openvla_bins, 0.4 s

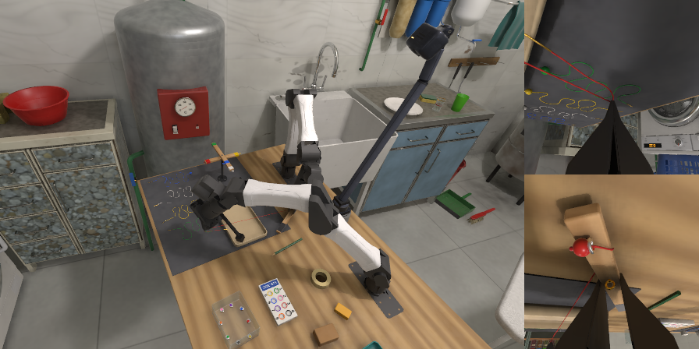R 119 142 1148, -36 90 22, 86 42 -28, 17. L -197 186 1002, -58 39 71, -56 44 -70, 0. Camera 854, 8 -76 -64

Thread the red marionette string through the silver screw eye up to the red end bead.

128 128 128 128 128 128 23 127 130 129 129 131 126 0
